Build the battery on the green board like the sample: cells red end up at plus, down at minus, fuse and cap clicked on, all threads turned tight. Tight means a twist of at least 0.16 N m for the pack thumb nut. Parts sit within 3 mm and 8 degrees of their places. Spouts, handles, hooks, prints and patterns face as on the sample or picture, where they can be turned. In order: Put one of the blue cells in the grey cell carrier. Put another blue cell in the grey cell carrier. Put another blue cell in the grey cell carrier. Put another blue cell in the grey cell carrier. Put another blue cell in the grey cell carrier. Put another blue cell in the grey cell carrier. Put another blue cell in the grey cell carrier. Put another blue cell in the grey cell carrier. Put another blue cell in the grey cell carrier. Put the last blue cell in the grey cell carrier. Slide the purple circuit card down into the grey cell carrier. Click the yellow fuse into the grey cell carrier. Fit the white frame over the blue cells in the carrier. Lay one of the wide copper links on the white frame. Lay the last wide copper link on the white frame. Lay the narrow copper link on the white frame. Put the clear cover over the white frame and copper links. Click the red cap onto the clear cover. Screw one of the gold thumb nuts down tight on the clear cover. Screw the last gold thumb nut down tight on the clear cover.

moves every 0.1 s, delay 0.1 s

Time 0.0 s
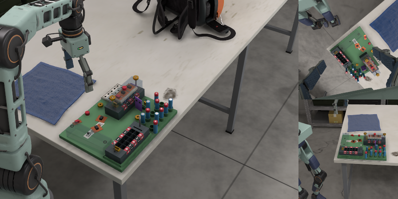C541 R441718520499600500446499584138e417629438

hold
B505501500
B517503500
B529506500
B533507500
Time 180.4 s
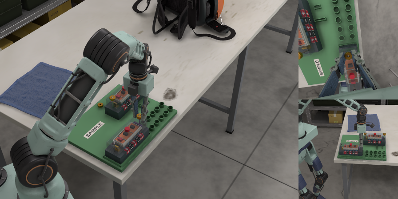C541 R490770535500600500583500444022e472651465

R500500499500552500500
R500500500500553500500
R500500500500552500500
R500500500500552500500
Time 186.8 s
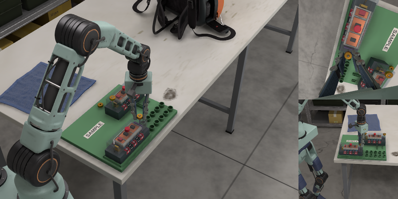C541 R490771535500600500400500509022e454646476

R500500500501541500500e487500508
R499500500501541500500
R499500500500541500500
R499500500500541500500
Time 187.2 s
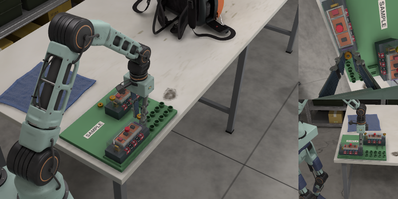C541 R490771535500600500424500565022e449646480

R499500500500539500500
R499500500500529500500
R499500500500517500500
R499500500500507500500
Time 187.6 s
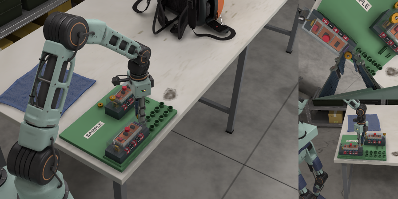C541 R490771535500600500469500595022e445647482

hold
hold
R499500500500517500500
R499500500500535500500
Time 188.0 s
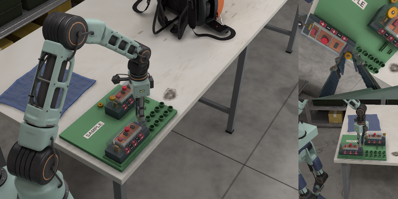C541 R490771535500600500476500597022e445647482

R499500500500540500500
R499500500500541500500
R499500500500542499500
R499500500500541499500
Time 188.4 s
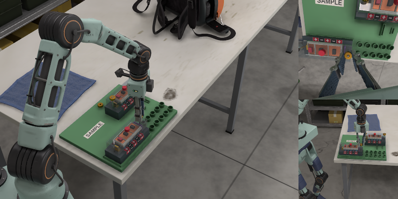C541 R490771535500600500532500595022e441648485

R499500500500541500500
R500500500500539500500
R500500500500529500500
R500500500500517500500
